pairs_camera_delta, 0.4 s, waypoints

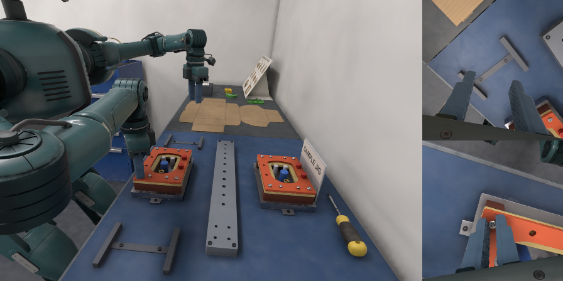R -187 82 579, -5 90 43, -43 -41 80, 9. L -62 -163 855, -4 90 43, 54 39 -75, 42. Base. Camera 1202, 4 -90 -43

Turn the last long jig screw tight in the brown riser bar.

R: position x=+0 y=+0 z=+0 rotation rx=-2.1 ry=+46.2 rz=+22.2 grip=-9 | base forward=+0 left=+0 turn_left=+0.0
